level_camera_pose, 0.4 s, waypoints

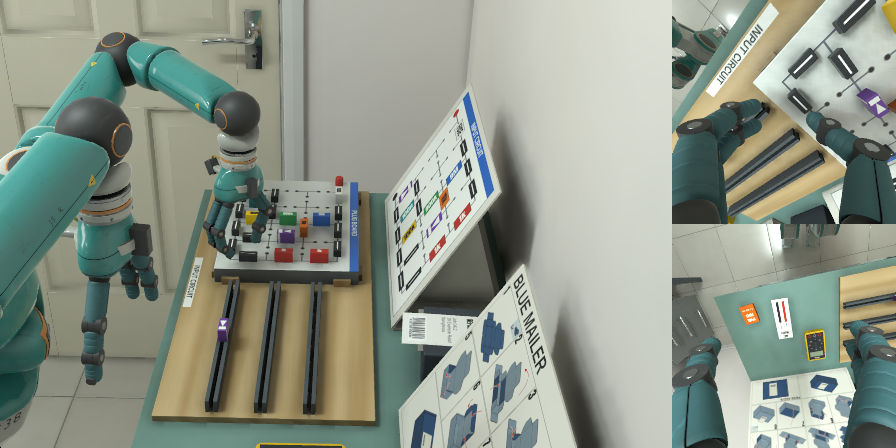R -229 626 809, 0 100 0, 16 0 99, 126, tips 0 -75 146, 12 74 147, -12 74 147. L -149 840 1323, -1 100 -2, 75 2 66, 45, tips 0 32 145, 12 -31 146, -12 -31 146. Base. Camera 931, 1 52 85, 100 -2 0
R443657452500600500516500599126t500500500i500500500m500500500 L463710581499600498575502566045t500500500i500500500m500500500 B500500500

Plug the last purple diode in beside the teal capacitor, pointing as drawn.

L461710552500600499596500528045t500499500i500501500
